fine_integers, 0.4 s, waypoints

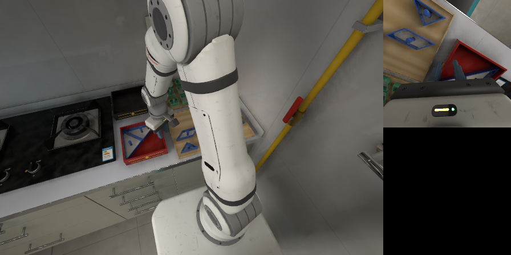R 437 105 78, 1 1 -100, -56 83 0, 28. Base. Camera -7 126 688, 57 -19 -80, -32 -95 0
43685,10530,7846,-9098,29997,82,2787,0,0,0

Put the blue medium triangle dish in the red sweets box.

40123,-5638,8242,-5432,30948,-50,2787,-8,0,1
